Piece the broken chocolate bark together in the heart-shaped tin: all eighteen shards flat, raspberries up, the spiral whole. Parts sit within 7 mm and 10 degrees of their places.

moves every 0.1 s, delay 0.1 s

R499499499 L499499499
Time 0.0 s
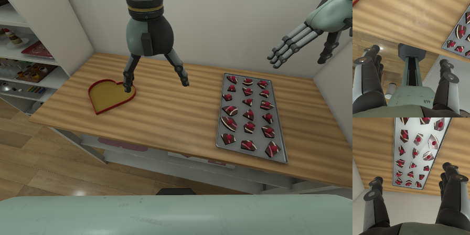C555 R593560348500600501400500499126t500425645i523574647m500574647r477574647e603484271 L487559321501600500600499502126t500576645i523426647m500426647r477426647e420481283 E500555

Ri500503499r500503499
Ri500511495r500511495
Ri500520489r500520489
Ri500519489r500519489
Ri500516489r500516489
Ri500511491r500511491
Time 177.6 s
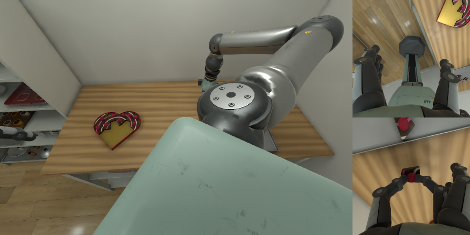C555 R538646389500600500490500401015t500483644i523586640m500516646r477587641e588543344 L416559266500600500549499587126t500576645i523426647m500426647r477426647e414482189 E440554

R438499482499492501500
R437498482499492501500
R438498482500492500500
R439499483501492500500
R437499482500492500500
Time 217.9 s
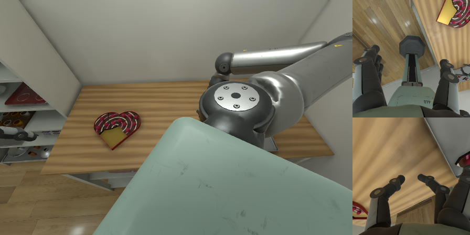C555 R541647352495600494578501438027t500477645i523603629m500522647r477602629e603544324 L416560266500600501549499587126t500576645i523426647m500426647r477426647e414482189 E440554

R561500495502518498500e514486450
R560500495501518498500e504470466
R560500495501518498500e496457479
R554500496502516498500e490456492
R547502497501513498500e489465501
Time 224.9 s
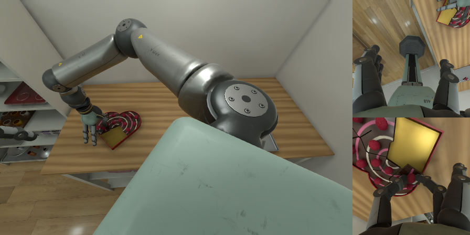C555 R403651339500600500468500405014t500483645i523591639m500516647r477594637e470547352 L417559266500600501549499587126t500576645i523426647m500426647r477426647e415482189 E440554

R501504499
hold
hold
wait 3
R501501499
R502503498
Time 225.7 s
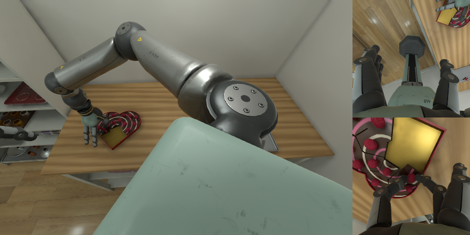C555 R403653339500600500468500405014t500483645i523591639m500516647r477594637e469549352 L417559266500600501549499587126t500576645i523426647m500426647r477426647e415482189 E440554

R502505497
R501505498
R501504499
R501504500
R500504500
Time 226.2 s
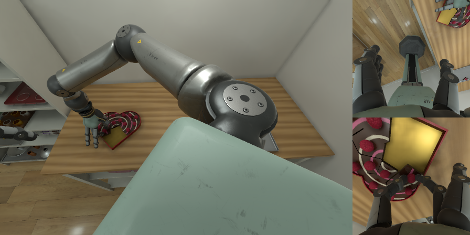C555 R403655338500600500468500405014t500483645i523591639m500516647r477594637e469551351 L417559266500600501549499587126t500576645i523426647m500426647r477426647e415482189 E440554

R498504500
R498504500
R498503499t500504499i500501499m500494499
R499502499t500502499i500501500m500498499
Rt500499500m500500499
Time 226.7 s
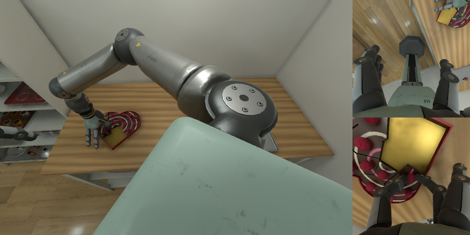C555 R402658339500600500468500405015t500483645i523590639m500516647r477594637e468552350 L417559266500600501549499587126t500576645i523426647m500426647r477426647e415482189 E440554

R501500499i500499501m500500499
Rt500499500m500501500
Rt500499500m500501500
Rt500498500m500502500
Rt500497500
Rt500498500
R501498499t500499500
R501492499
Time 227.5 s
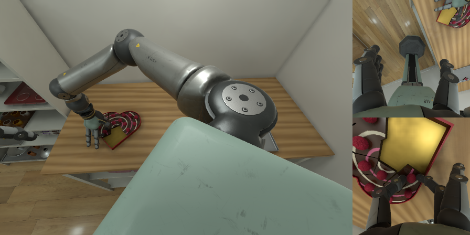C555 R402659339500600500468500405021t500480645i523590639m500519647r477594637e467553350 L417559266500600501549499587126t500576645i523426647m500426647r477426647e415482189 E440554

R502484500t500499500i500504497m500501500r500503497
R510476503t500497500m500503500r500506495
R521472508i500504497r500504497
R536478516i500510492r500504496
R551489522r500504497e542489526
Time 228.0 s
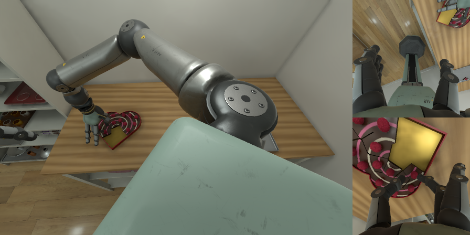C555 R406649341500600500468500405025t500478645i523592638m500521647r477595635e473547355 L417559266500600501549499587126t500576645i523426647m500426647r477426647e415482189 E440554

R558497525r500504497
R558499525i500504496
R560500525r500504496
R559499525i500503497r500504496
R559499524i500502498r500503497
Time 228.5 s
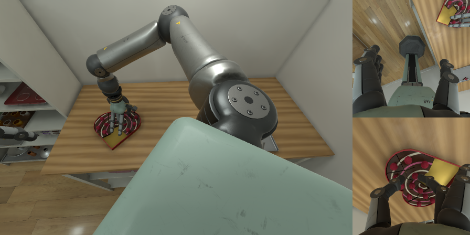C555 R436647355499600500468500405027t500477645i523599632m500522647r477599632e502544369 L417560266500600500549499587126t500576645i523426647m500426647r477426647e415482188 E440554

R559499524499500499500e556500506
R558499524
R557499524
R559500525i500503498
R558500525500500500500
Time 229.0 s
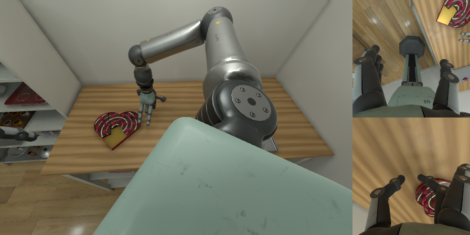C555 R467647369500600500468500405027t500477645i523598633m500522647r477602629e535547372 L417560266500600501549499587126t500576645i523426647m500426647r477426647e414482188 E440554

R558499524i500504496
R558499525i500503497
R558500525500500500500
R557500524
R558500524e535503479
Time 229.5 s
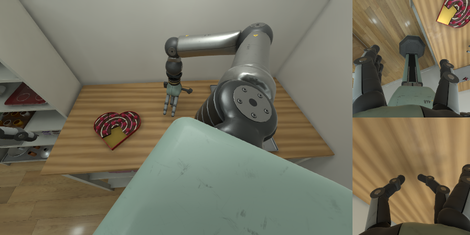C555 R499647385499600500468500405027t500477645i523602630m500522647r477602629e565554362 L417560266500600501549499587126t500576645i523426647m500426647r477426647e414482188 E440554

R558499525500501500500e529493481
R559499526e524486484
R557499526e518482486
R558498526501500500500e514482488
R557498526
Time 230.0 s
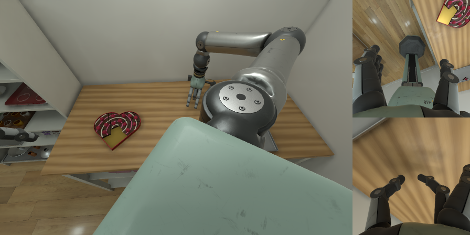C555 R531647399500600499467499405027t500477645i523602629m500522647r477602629e581551352 L416560266500600501549499587126t500576645i523426647m500426647r477426647e414482188 E440554

R558499526
R558499525
R558499525
R558499525501500500500
R555499524
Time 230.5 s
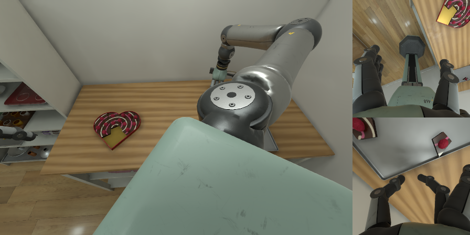C555 R563647415500600499468499405027t500477645i523602629m500522647r477602629e583546350 L416559266500600501549499587126t500576645i523426647m500426647r477426647e414482188 E440554

R554499524
R545501521
R537503516
R527505512
R519507508
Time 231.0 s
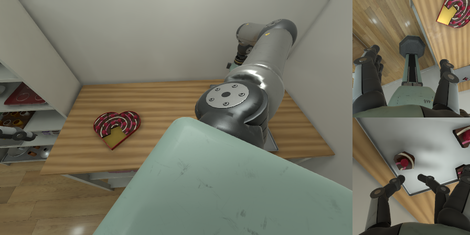C555 R589648427499600499468499405027t500477645i523602629m500522647r477602629e572550358 L416559266500600501549499587126t500576645i523426647m500426647r477426647e414482188 E440554

R510507503
R504505500
hold
hold
R500499498
